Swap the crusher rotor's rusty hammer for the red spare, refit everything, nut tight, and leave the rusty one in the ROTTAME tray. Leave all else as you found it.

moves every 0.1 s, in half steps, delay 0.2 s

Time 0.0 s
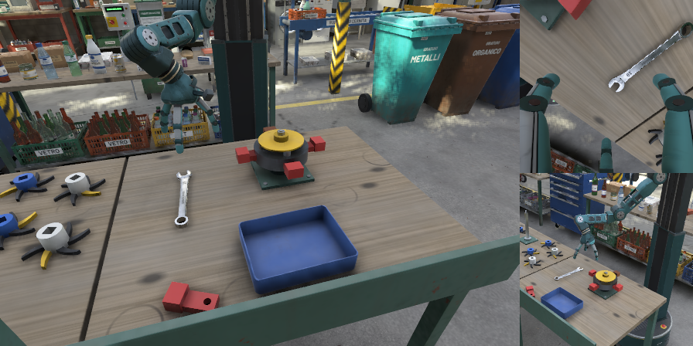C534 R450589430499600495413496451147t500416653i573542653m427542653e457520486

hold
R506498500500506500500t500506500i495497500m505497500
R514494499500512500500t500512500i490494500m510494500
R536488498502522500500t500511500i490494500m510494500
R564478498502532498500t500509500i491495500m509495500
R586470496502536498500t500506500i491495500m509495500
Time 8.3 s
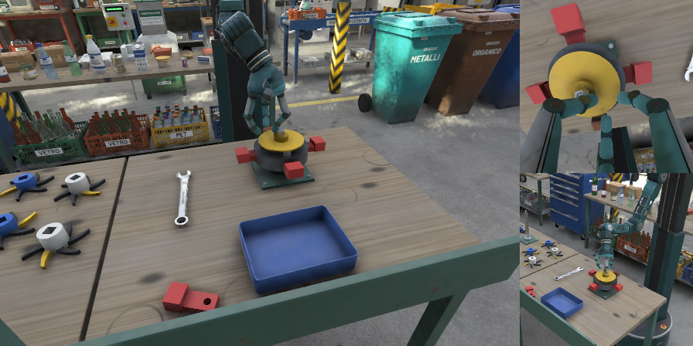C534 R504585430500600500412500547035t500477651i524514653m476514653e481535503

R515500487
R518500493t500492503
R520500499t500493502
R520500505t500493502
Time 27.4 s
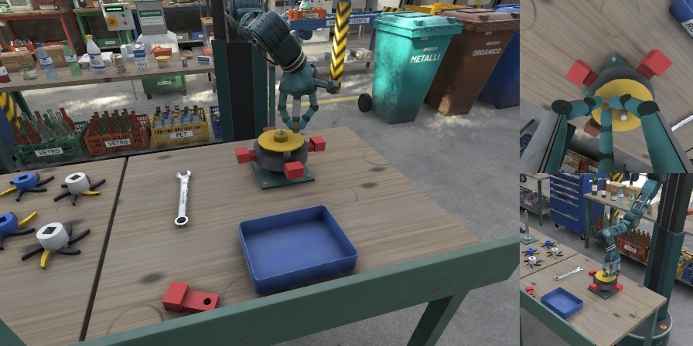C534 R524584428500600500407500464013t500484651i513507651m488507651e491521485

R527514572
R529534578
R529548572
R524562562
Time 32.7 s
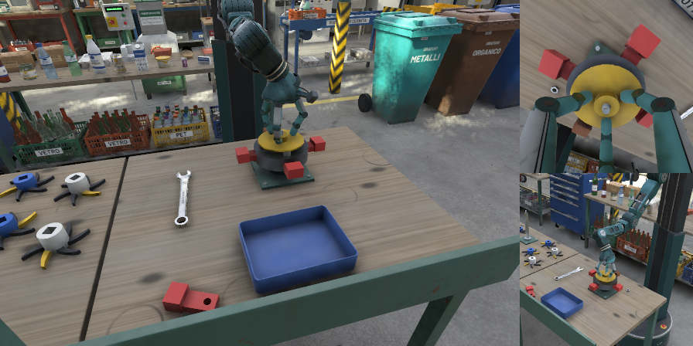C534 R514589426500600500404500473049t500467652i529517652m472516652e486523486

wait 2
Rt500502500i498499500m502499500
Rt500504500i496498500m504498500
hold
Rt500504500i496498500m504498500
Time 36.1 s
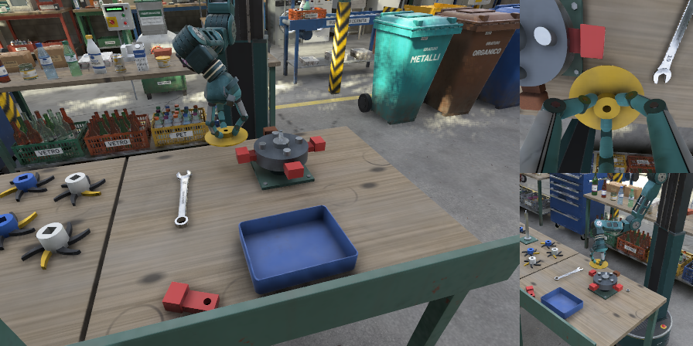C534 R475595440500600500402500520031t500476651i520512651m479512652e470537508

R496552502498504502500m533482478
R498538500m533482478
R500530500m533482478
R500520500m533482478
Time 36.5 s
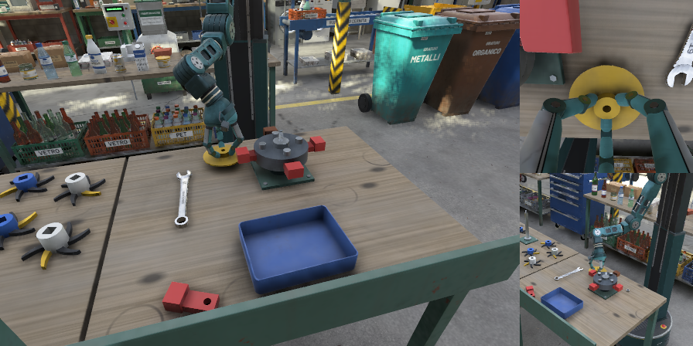C534 R472610441500600500403500525031t500476651i520512651m479512652e469537508

R500512502m533482478
Rm534482478
R500498500i468481478m534483478
Rm534483478
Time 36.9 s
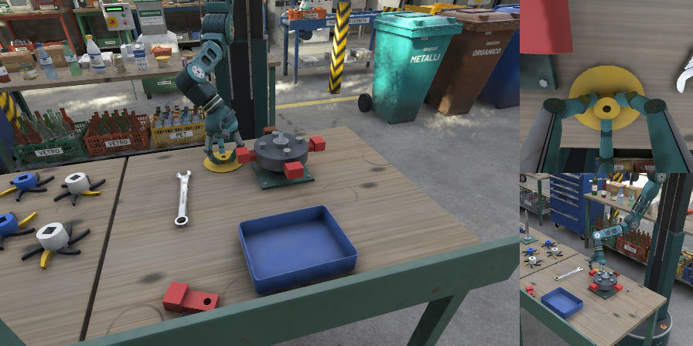C534 R472615441500600500403500525031t500476651i520512651m479512652e469536507

Ri468481478m534483478
R500500500t500520491i475485485m527486485
Rt500507497i491495496m510495496
Rt500499500i501500500m500500501
Rt500499500m499500500
Rt500499500i501501500m499501500
Rt500498500i501501500m498501500
Rt500494500i505503500m495503500
Rt500491500i508505500m492505500
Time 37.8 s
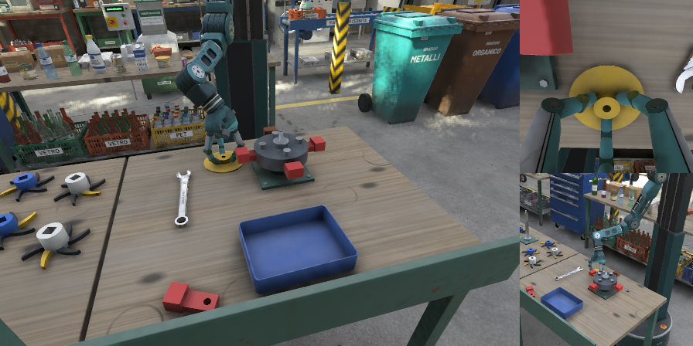C534 R472615441500600500403500525036t500473652i523513652m476514652e469536507

Rt500493500m491505500
Rm492504500
hold
R500492500
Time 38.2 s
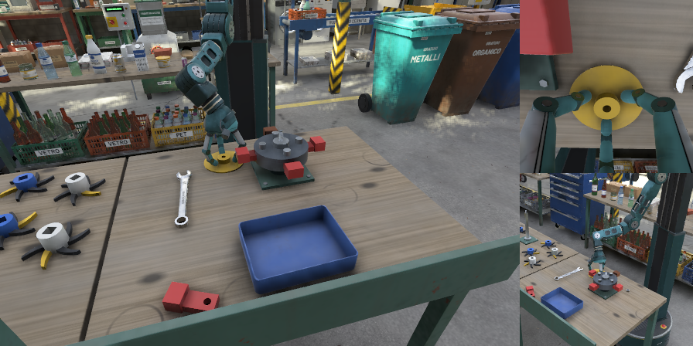C534 R472615441500600500403500525053t500465652i530517652m469518652e469536507

R500482500
R500472500m502499500
R500466502
R500470500m503498500
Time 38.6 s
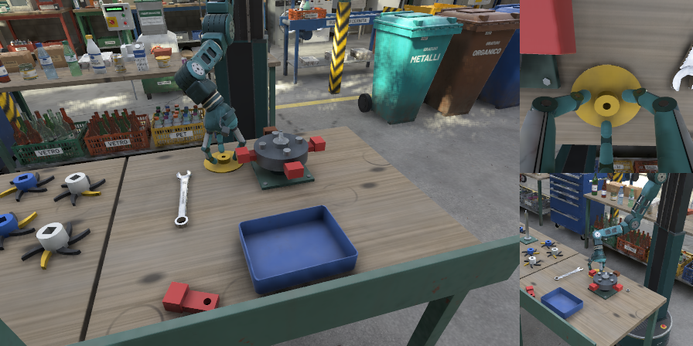C534 R472612441500600500403500525057t500464652i531518652m466520652e469536507

R500478500
R500488500t500500501
hold
hold
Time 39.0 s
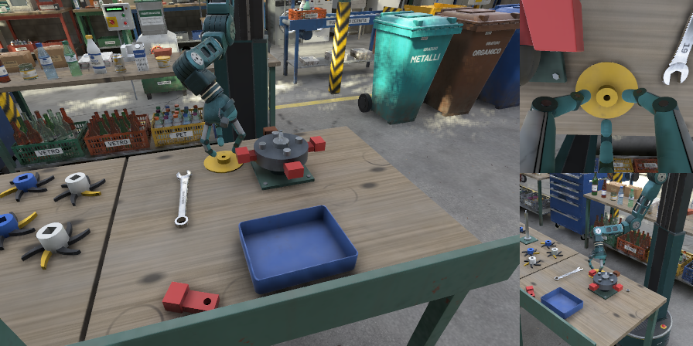C534 R472606441500600500403500525055t500464652i531518652m469518652e469537509

hold
R506484500500496500500t500503500i498499501m501499501
R516466499500492500500t500509500i493496501m506496501
R538450497500488500500t500512499i490494500m510494500
R558442496500484500500t500506500i494496500m510494500
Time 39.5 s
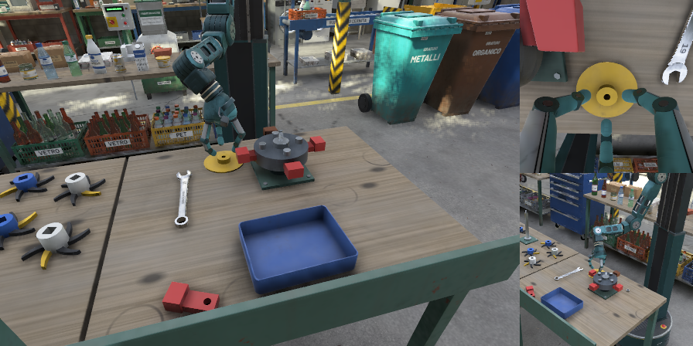C534 R472605441500600500403500524054t500465653i531518652m469518652e470537509

R570440495500482500500t500505500i495497500m505497500
R576444495502482500500t500502500i497498499m502499499
R582450494502480500500t500508497i489494496m509495496
R584454494500480498500t500501500i499499500m501499500
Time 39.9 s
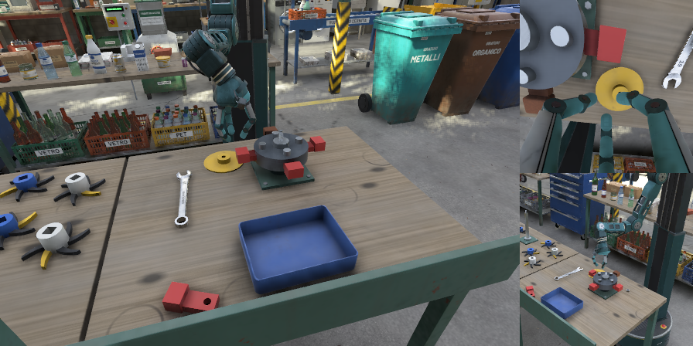C534 R483593440499600499401499513033t500475653i522513653m479512653e473537509

R586462494500478498500t500499501
R584474494500478500500
R564496496500482500500
R538512497500486498500
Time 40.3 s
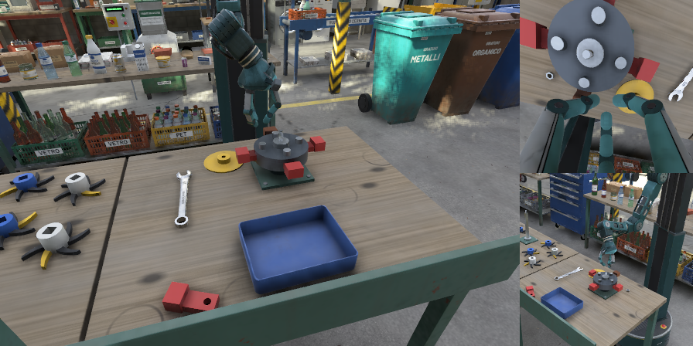C534 R501583439500600500400500497025t500479652i518511652m482510652e479535504

R516512499
R502504500
hold
hold
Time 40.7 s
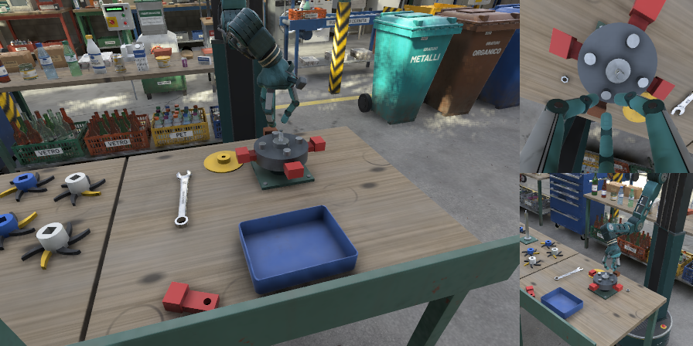C534 R511584439500600500401500487028t500478653i520511653m481511652e483534501

R500514500
R500530500
R500538502502500500500
R498540502
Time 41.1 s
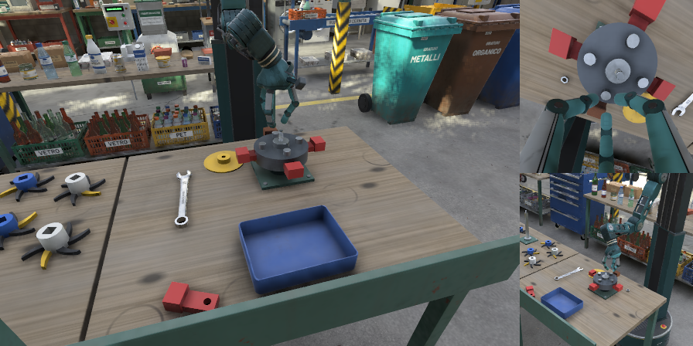C534 R511585439500600499401500487028t500478653i520511653m481511652e483534501

R498532500
R500520500
R500508500
R500502500
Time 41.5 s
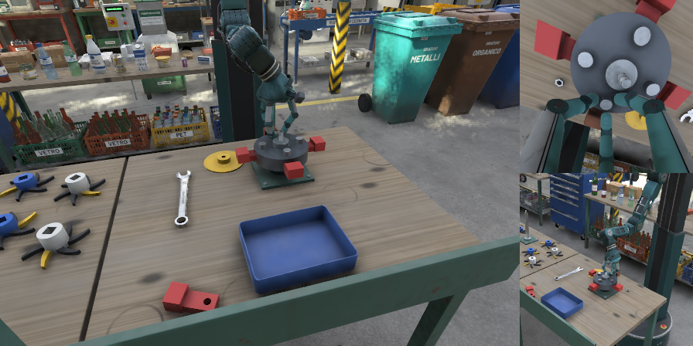C534 R511593439500600501401500487028t500478653i520511653m481511652e483534501

hold
hold
Rt500506500i495497500m504498500
hold
Rt500506500m504497500
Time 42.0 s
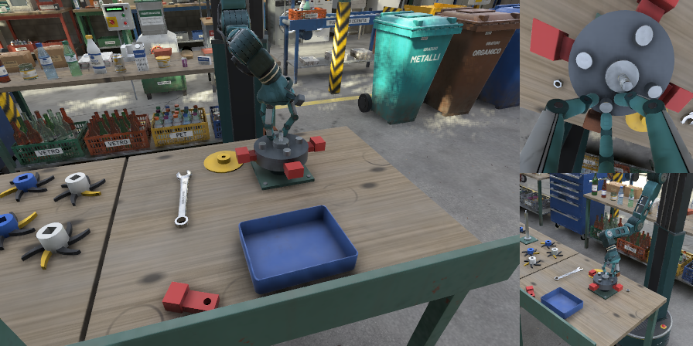C534 R511594439500600500401500487028t500478653i520511653m481511652e483534501

Rt500506500i495497500m504497500
Rt500501500i495497500m504497500
Rt500502499i498499499m502499499
Rt500512493i486492491m515492491
Rt500523487i474485481m526485481
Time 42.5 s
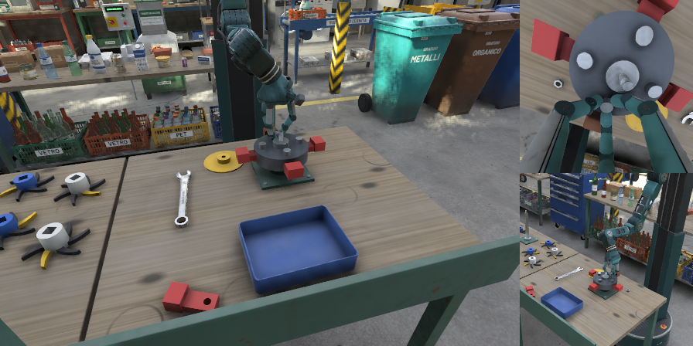C534 R511594439500600500401500487016t500484654i514508653m485509653e483534501

Rt500529482i467481473m533481473
hold
Rt500527483
Ri469482474
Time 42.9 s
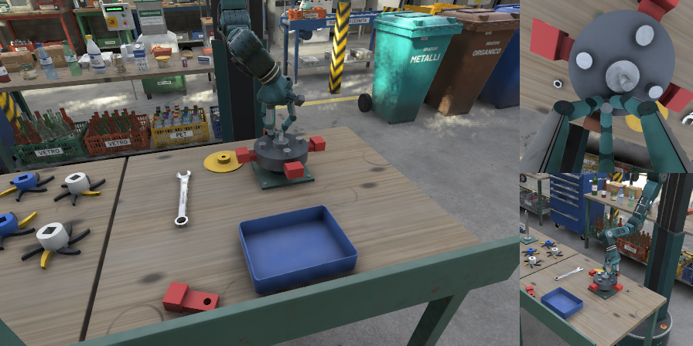C534 R511594439500600500401500487012t500486652i513507652m486508652e483534502

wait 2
R500492500
R500482500
R500470500
R500462500
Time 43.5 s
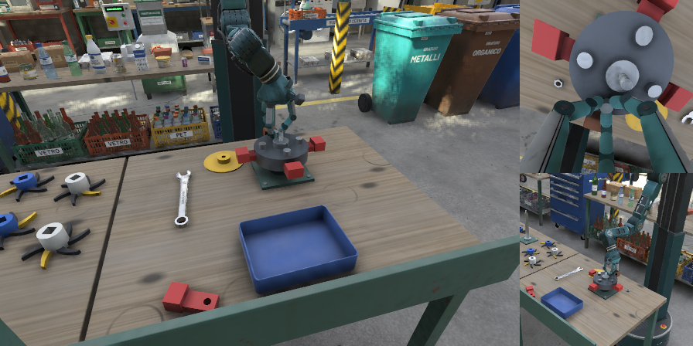C534 R511593439500600500401500487012t500486652i512507651m486508652e483534502

R500454500
R496452500
R478460502500508500500
R456472501500516500500
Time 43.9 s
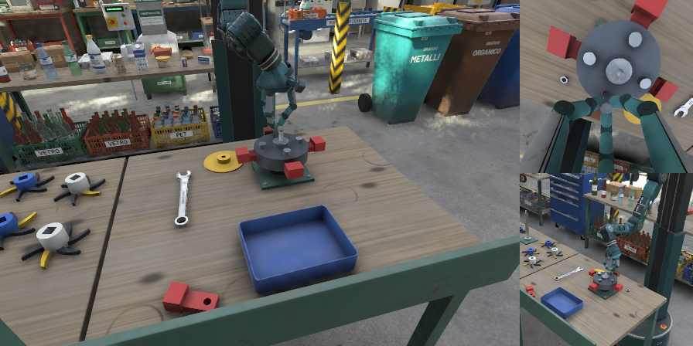C534 R511584439500600500401500487012t500486652i512507651m486508652e483534501

R430496505500520500500
R410520506500522500500
R402534507500524500500
R404540507500524502500
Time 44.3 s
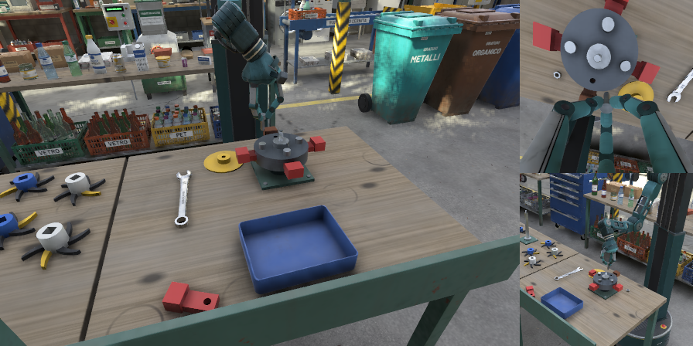C534 R499581439500600500400500499012t500486652i512507651m486508652e479535503

R410546506500522502500
R416550504500522500500
R436544502500518500500
R460534503500514502500
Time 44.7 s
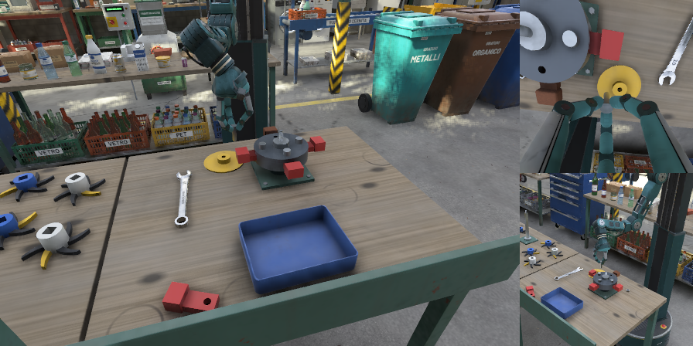C534 R479590441500600500401500517012t500486652i512507651m486508652e472537508

R482520503
hold
R500500500
hold
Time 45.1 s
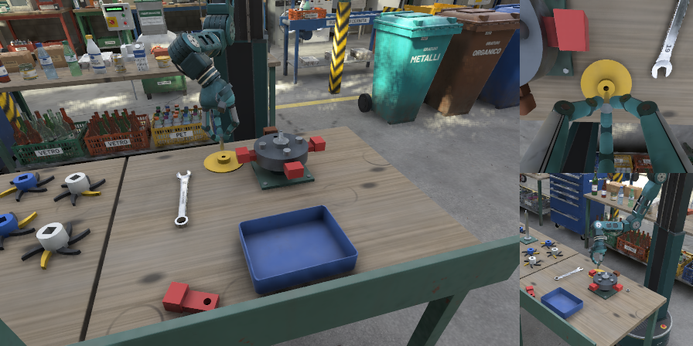C534 R471596441500600500403500525012t500486652i512507651m486508652e469537510

hold
R500504500
R502510498502500500500
R502518498
R502522498504500500500
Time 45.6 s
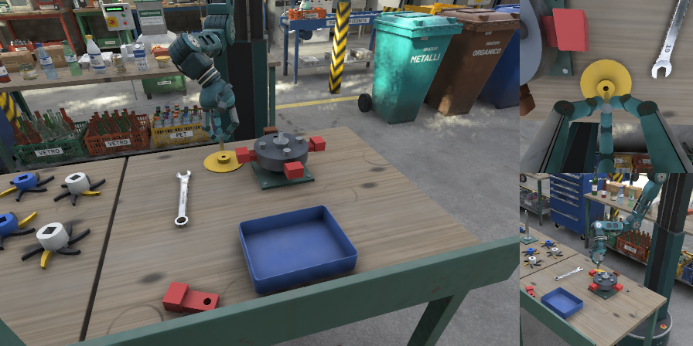C534 R471597441500600500403500525012t500486652i512507651m486508652e469537510

R502522498
R502518498
R500516500
R500516500
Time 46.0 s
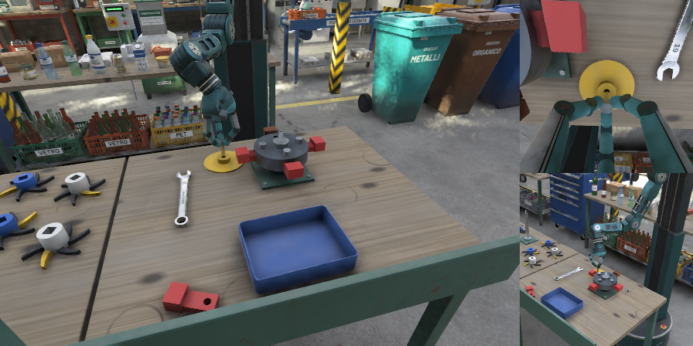C534 R472601441500600503403499525012t500486652i512507651m486508652e469536508

R500516500
R500514502
R500510500i469482475m532480473
R500508500
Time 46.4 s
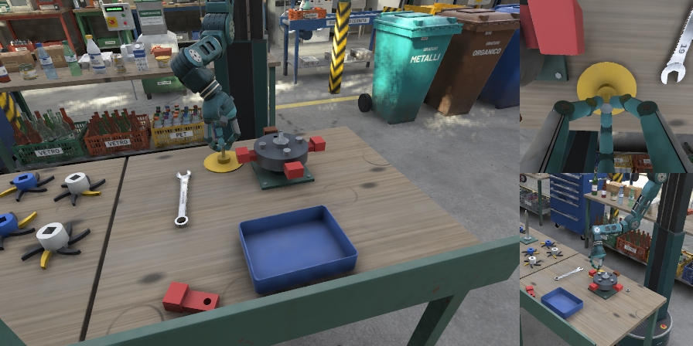C534 R472605441500600503403499525012t500486652i512507651m486508652e469536507

R500504500
hold
hold
Rt500514493i483490490m518489489
